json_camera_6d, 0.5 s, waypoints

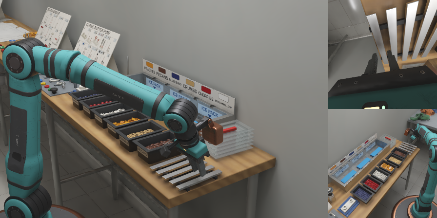R 114 198 1434, 28 79 54, -58 -30 75, 28. Camera 782, -1 -92 -38
{"arm": {"position": [0.114, 0.198, 1.434], "rotation": [-0.760, 0.530, -0.376, -0.584, -0.304, 0.753], "gripper": 0.028}}

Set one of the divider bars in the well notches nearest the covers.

{"arm": {"position": [0.115, 0.227, 1.447], "rotation": [-0.760, 0.530, -0.376, -0.584, -0.305, 0.752], "gripper": 0.028}}
